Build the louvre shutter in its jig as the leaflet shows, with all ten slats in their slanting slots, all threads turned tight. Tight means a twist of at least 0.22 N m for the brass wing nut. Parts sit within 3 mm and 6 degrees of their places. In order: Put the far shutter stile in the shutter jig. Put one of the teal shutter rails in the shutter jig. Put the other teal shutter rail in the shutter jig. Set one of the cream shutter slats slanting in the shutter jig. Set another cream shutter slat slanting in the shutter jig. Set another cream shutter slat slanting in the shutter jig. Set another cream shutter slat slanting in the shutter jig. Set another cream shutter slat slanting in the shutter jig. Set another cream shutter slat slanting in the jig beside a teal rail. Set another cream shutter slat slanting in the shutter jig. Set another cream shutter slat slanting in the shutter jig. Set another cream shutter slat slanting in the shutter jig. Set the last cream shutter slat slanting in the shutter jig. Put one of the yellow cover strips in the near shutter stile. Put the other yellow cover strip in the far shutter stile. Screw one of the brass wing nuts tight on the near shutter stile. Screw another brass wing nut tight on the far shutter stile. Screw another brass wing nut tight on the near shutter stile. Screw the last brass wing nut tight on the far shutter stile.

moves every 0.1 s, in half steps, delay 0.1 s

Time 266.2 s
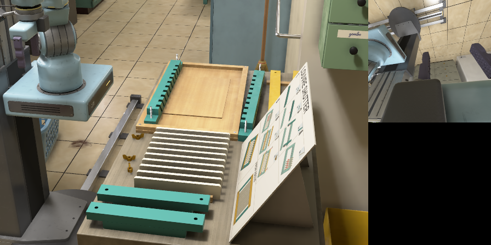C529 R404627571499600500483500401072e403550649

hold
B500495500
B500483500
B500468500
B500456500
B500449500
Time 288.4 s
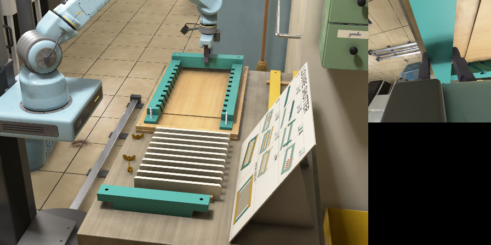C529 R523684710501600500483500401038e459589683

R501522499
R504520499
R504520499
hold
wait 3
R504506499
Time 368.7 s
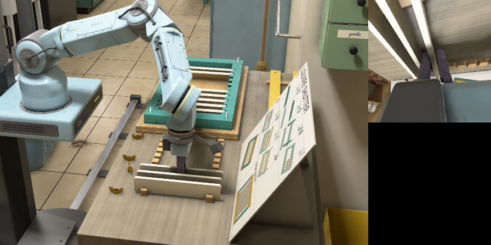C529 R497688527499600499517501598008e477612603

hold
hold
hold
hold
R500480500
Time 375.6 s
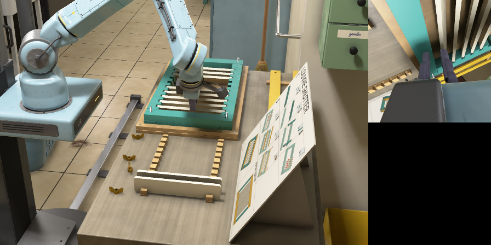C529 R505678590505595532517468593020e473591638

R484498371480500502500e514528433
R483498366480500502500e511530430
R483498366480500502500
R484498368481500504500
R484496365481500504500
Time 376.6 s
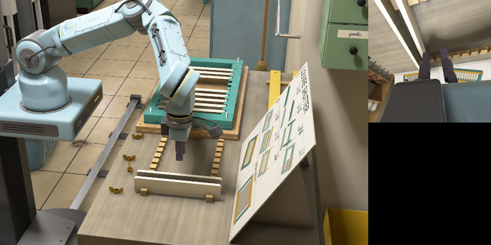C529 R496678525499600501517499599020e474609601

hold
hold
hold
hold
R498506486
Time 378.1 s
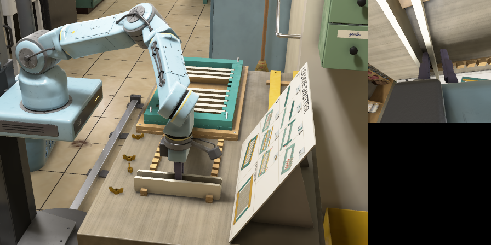C529 R496688520499600500517500599020e475614597

R500500500499500501480
hold
R499500501500500500500
hold
hold
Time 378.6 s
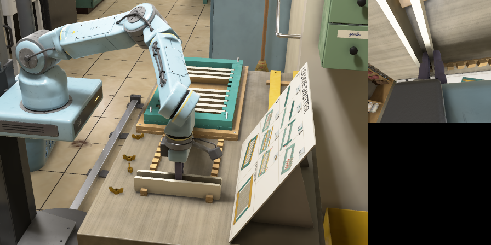C529 R496688520499600499517501599007e475614597

hold
hold
hold
R500474500
R500448503
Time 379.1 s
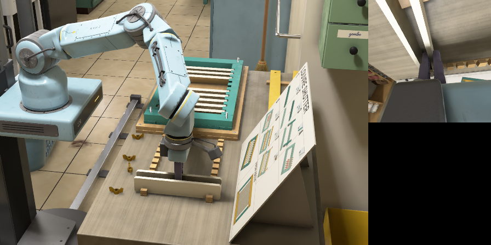C529 R496686520499600500517501599007e475613597

R502432520504500499500
R505434544507500499500e496456534
R511452583511500498500
R515480617519500496500
R518492631521500497500
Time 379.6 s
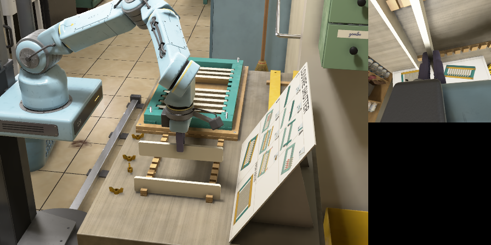C529 R498672538501600508517491598007e474600609

R516494632523500498500
R515494631523500498500
R515494631521500497500
R516494632521500497500
R516494635523500498500e487472572
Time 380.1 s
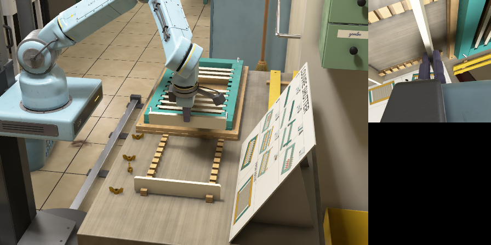C529 R502671570504596526517474595007e472591626

R516492632523500498500
R517492634521500497500
R516492632521500497500
R516492632521500497500
R516492632521500497500
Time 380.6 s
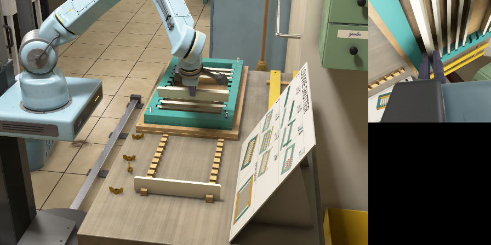C529 R507668610508589546515453587007e466582647

R516492632521500497500
R515494631521500497500
R515500625521500497500e485498555
R514518607516500496500e497514552
R512536584510500499500
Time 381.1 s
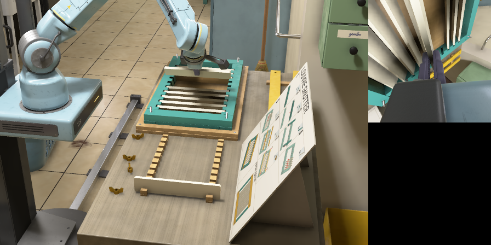C529 R512669644510579561514438577007e461581663

R509542560
R505538541
R502522520
R501506504
hold
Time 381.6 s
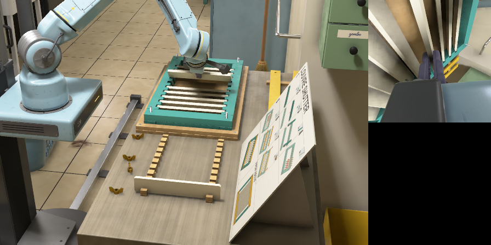C529 R513676654511577563514437576007e463585668

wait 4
R500504503
R501510507
R502514511
R502514514
R504520519
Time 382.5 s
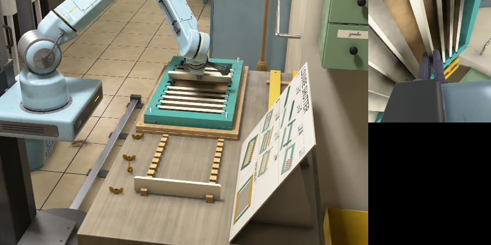C529 R514678655511577563514436576007e464587670

R503526521
R503528524
R502528523
R504524519
R502516514
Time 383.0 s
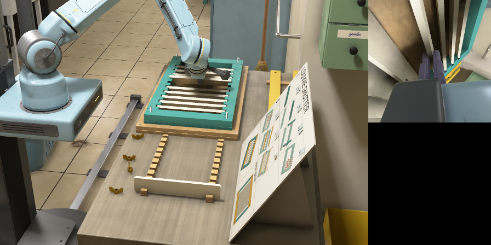C529 R514686661510577563514437576007e466592674

R501508507
hold
hold
R500502500500500500510
R500502500500500500509
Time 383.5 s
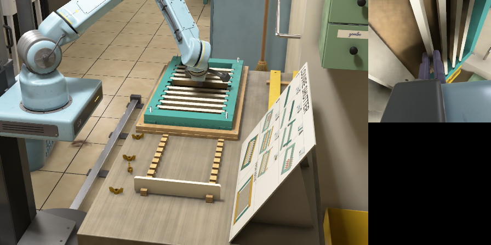C529 R515687663510577563514436576007e467593675

hold
hold
R500490492
R497474476
R492462450497500500500
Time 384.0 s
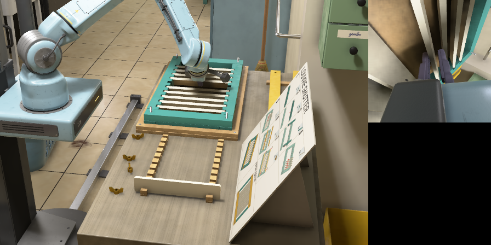C529 R515686661510577563514437576016e466591673

R489462429494500500500
R488472408490500501504
R487486386486500502500e512494451
R485496372481500504500e519504447
R484500371481500504500e521506443
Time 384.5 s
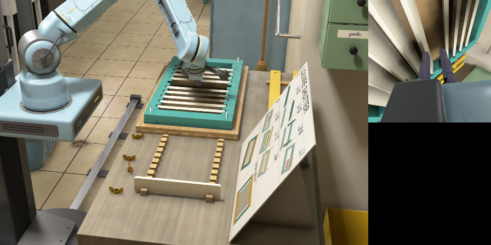C529 R511678637510583555514444581020e467587660

R482500369481500504500
R484500368480500505500
R485500369480500505500
R485498369481500504500
R484498368480500502500
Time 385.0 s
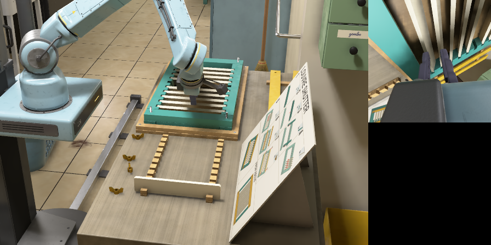C529 R506678601506591540516459590020e472590642

R484498368480500502500
R484498371481500504500
R484500371481500504500e512532434
R484498368480500502500e511536432
R484498368480500502500
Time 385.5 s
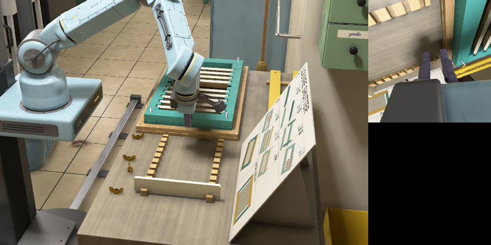C529 R502678565503597524517476596020e476598623

R484498368480500502500
R485498369481500504500
R485496375481500504500
R485498378480500502500
R487504398483500502500
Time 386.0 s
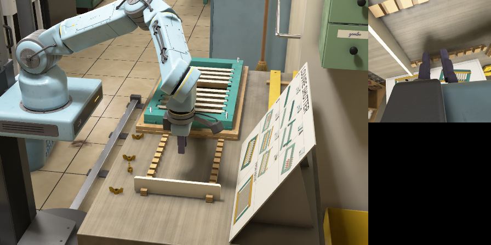C529 R497677529500600506517494598020e474608600

R493516436490500501500
R498518469494500500500
hold
R501502499
hold
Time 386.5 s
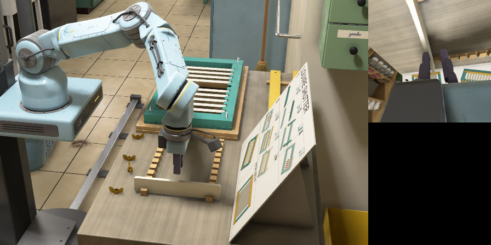C529 R495680516499600500517501599020e473613594

hold
hold
R498504486
R495512472
R497522479
R499528493
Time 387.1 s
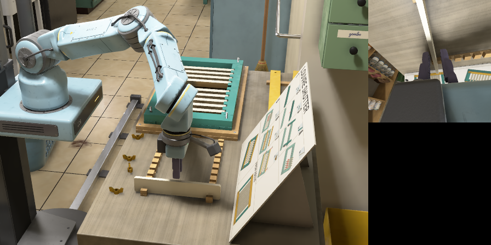C529 R494682512499600500517501598020e472616590

R501528501
R499526501
R501518504
R503510506
hold
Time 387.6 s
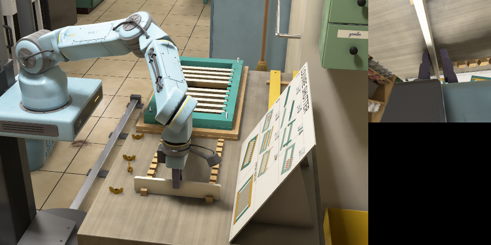C529 R495688513499600499517501599020e473618590

R499500501
R499500501500500500480
hold
hold
hold
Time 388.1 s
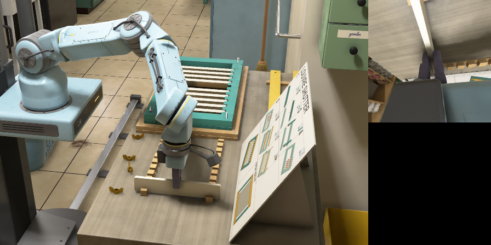C529 R495688513499600499517501599008e473618591

hold
hold
hold
hold
R500474500
R500448503
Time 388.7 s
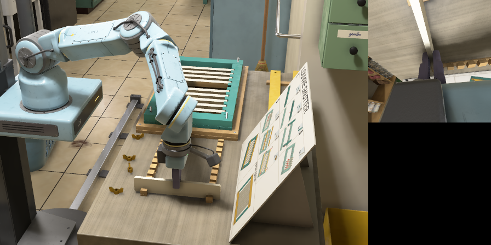C529 R495688513499600500517501599007e473617591

R502434520504500499500
R505436544507500499500e499456534
R509456584513500499500e509454560
R515480617519500496500e513452575
R516492629521500497500
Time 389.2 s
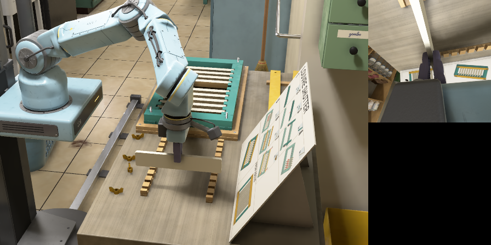C529 R496673527501600506517494598007e473604603

R516494632523500498500
R515494631523500498500
R515494631523502498500
R515492634521500497500
R516494629521500497500
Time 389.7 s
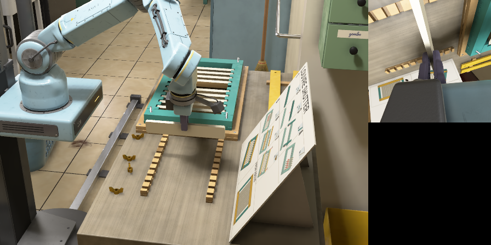C529 R501671563504596526517474595007e472592624

R516494632523500498500
R516492632523500498500e486472567
R516492632521500497500e486476567
R516492632523500495500
R516492629521500497500
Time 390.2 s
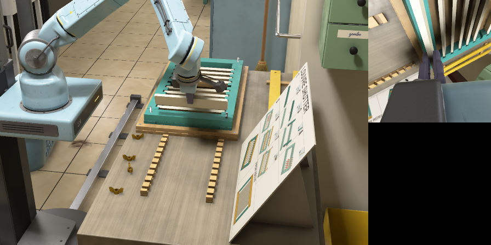C529 R505669599507589544516455588007e468584642

R516492629521500497500
R515494631521500497500
R514500624520500498500
R513516605516500499500
R512534584510500499500
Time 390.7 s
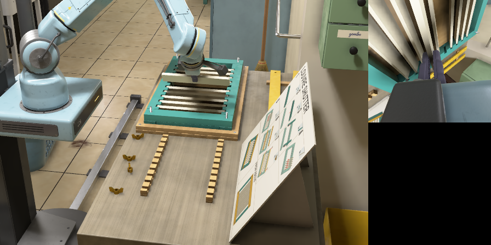C529 R510668633510579560514439578007e464581657

R508540558e513528540
R506538538501500499500
R504522519
R501508504
hold
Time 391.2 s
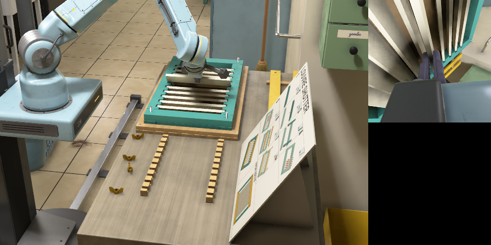C529 R512676645510577563514437576007e466586664

hold
hold
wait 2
R501502504
R502506509
R502512511
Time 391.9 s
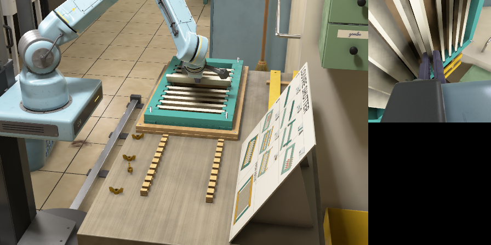C529 R512677646511577563514437576007e466587664

R501516513
R502520517
R503524521
R503528524
R503528524
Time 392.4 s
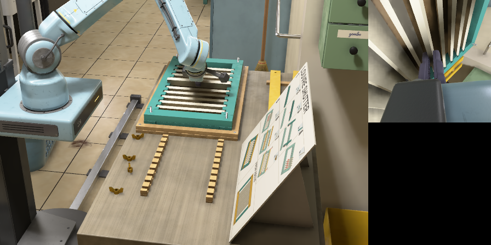C529 R513683651510577562514437576007e468591668

R504524519
R502516511
R500508506
hold
R500500500
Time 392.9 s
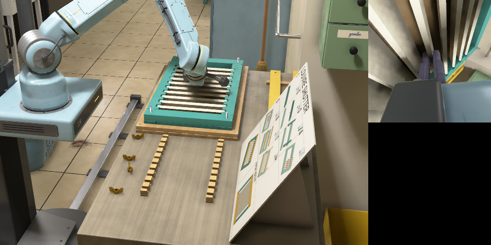C529 R513687654511577563514437576007e469593670

hold
R500500500500500500510
R500500500500500500509
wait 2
R500498497
R498488486
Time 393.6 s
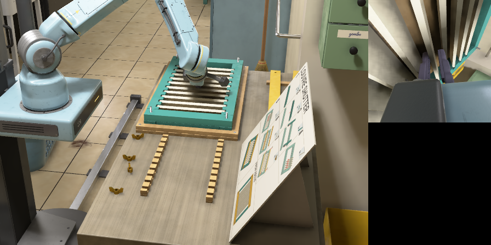C529 R513687654511577563514437576016e469593670

R495476474
R494466467
R497460467499496499534
R507464472492478483500
R521474478486456467500
